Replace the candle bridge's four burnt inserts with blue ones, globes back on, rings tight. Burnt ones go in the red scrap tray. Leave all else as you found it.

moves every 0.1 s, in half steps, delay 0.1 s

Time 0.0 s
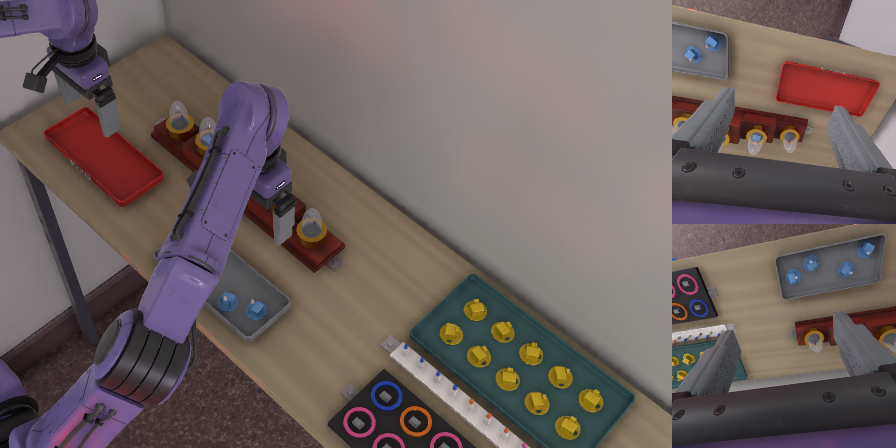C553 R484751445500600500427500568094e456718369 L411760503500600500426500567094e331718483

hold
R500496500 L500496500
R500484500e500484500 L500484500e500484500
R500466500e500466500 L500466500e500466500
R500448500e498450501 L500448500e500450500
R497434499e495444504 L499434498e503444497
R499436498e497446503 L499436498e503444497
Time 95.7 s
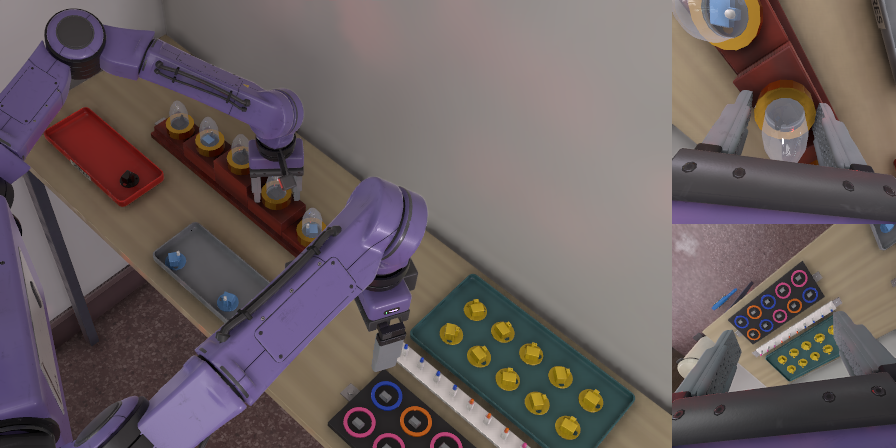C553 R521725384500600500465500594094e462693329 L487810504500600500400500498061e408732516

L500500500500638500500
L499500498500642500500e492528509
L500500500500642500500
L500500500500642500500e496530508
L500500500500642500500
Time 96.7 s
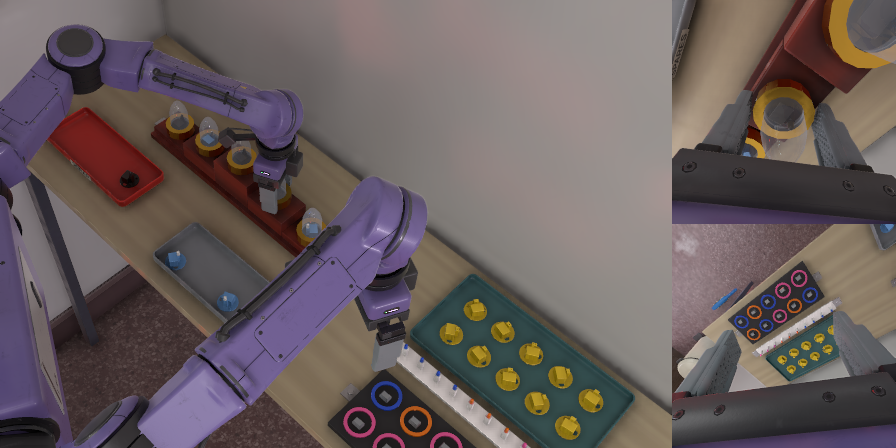C553 R521725384500600500465500594094e462693329 L488810504500600500543500590061e406744519

L500500500501640502500
L500500500500642500500
L498500501500642500500e497524503
L498500501500642500500
L498500501500642500500
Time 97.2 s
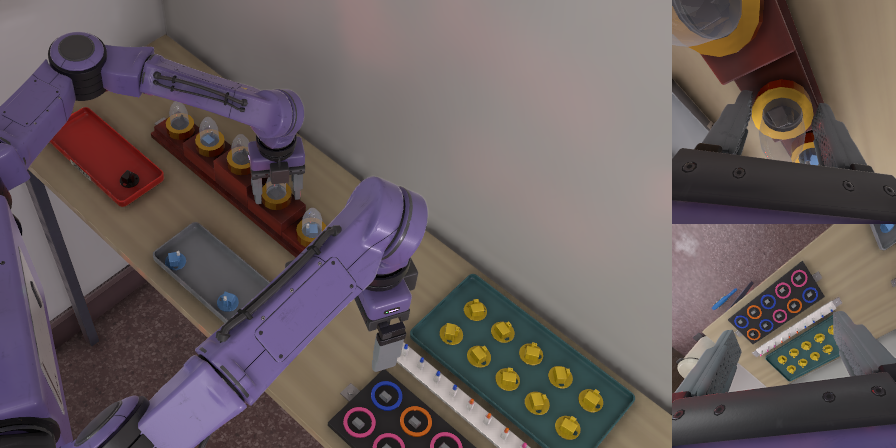C553 R521725384500600500465500594094e462693329 L488810504500600500600500509061e406748519

L500500500500642500500e499518503
L500500500500642500500
Re501500502 L500500500500632500500e498522501
L500500500500616500500
L500500500500586500500
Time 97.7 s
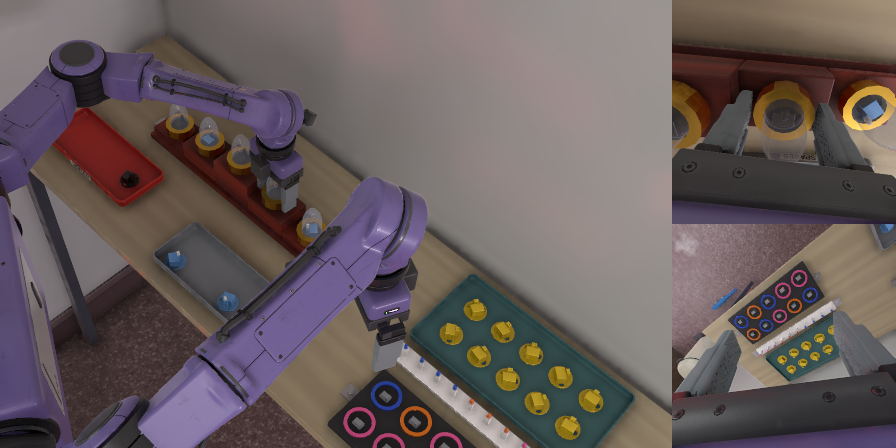C553 R521725384500600500465500594094e462693330 L487810504500600500558500419061e405752520

L500500500500550500500
hold
hold
L499500498500500500460
L500500500500500500460
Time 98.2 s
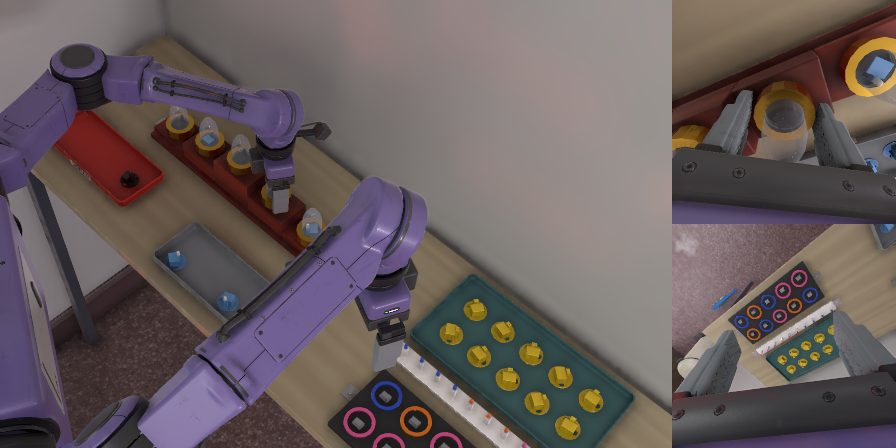C553 R521725384500600500465500594094e462693329 L487810504500600500523500403061e405753520

L500500500500500500460
L500500500500500500490
L500500500500484500490
L500498500500456500490
L500498500500420500500e498492501
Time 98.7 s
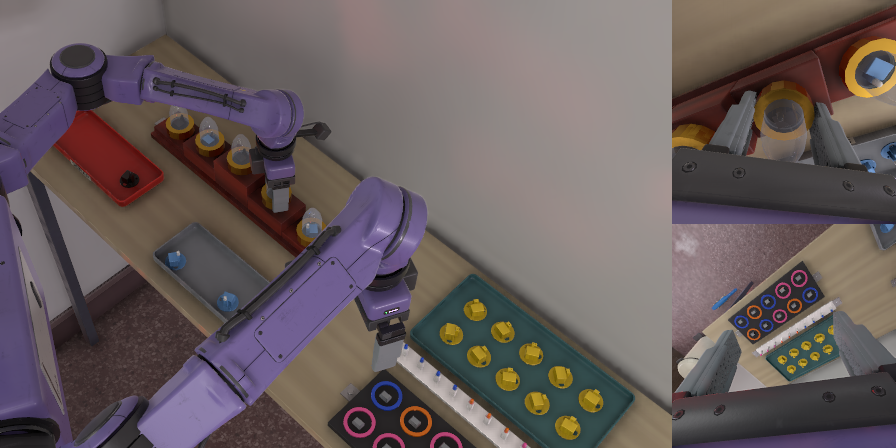C553 R521725384500600500465500594094e462693329 L487810504500600500527500404054e405753519

L500496500500390500500
L500496500500372500500
L500494500500364500500e500482500
L500494500500360500500
L500494500500360500500
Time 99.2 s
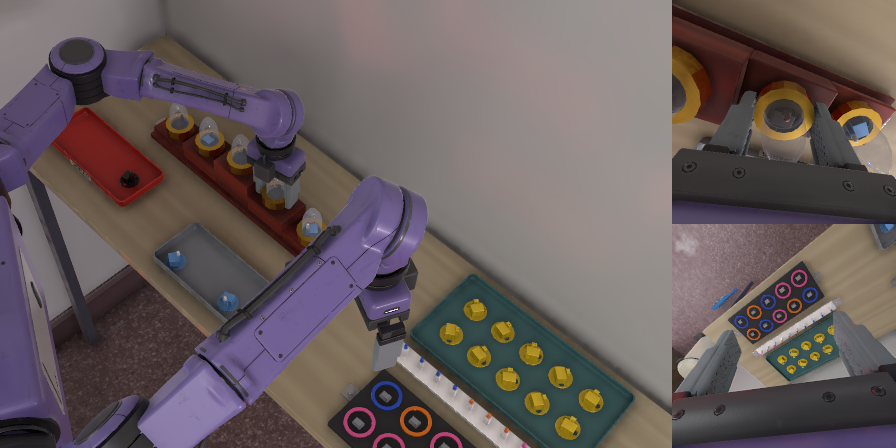C553 R521725385500600500465500594094e462693330 L487810504500600500590500456054e405750519

L500494500500360500500e502482499
L500494500500360500500
L502494499500360500500
L502494499502360499500e503478497
L502494499502358499500
